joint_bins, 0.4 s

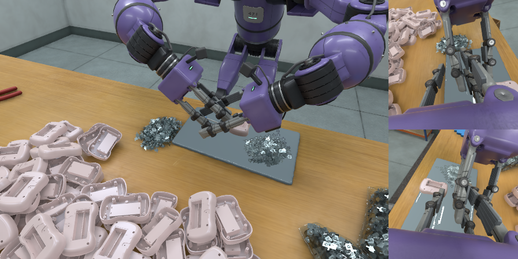R joints 118 50 -80 63 -40 57 -72, 754 69 820, -3 79 -62, 100 4 0, 44. L joints 114 56 -77 52 -37 67 -79, 796 58 820, 4 -79 -62, -100 -5 1, 45. Torso joints 237. Camera 1264 194 1193, -73 -28 -63, -37 93 2

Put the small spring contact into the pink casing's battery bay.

132 142 120 181 115 92 161 87 123 160 124 175 134 120 129 88 128
